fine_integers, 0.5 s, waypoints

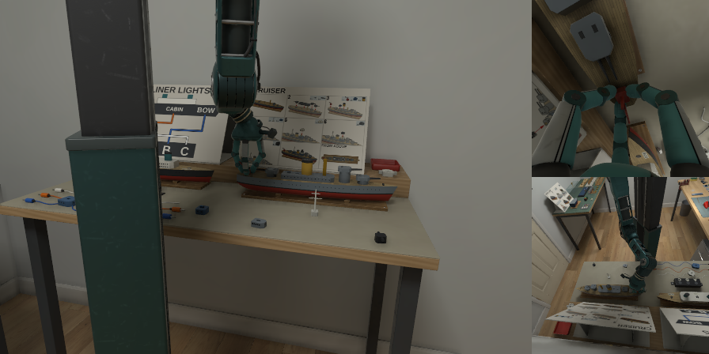R 188 389 77, 1 1 -100, -99 -14 -1, 16, tips 0 -15 152, 15 9 152, -14 8 152. Base. Camera -54 -598 322, 28 92 -26, 96 -29 2
18780,38926,7692,-23670,20511,-23,1629,0,-1530,15216,1512,873,15164,-1436,829,15181,0,0,0

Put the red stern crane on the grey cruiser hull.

18768,38869,7609,-23679,20530,-19,2602,0,-2157,15237,2022,1165,15202,-1944,1120,15222,1,0,2
